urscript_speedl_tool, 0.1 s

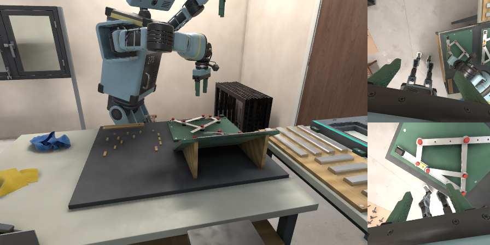R 90 267 1076, 0 100 0, -53 0 -85, 70. L 199 -111 1243, 0 100 0, -22 0 -97, 110. Base. Camera 445, 0 38 93, 100 0 0

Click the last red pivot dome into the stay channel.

halt
